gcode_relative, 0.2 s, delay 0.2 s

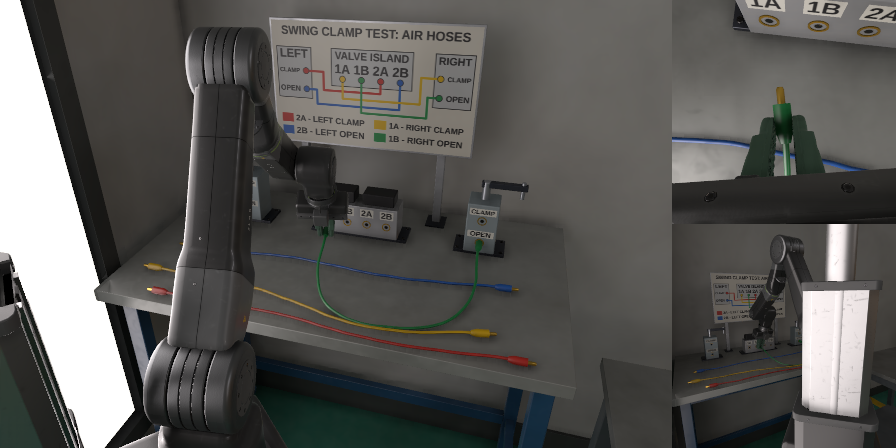R 481 420 925, 25 34 -91, 81 -59 0, 14. Base. Camera -45 -547 1562, 43 76 -49, 86 -50 -2

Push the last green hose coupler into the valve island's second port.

G91 G1 X20.6 Y10.9 Z-7.0 A0.3 B-0.3 C-3.6 S0.0
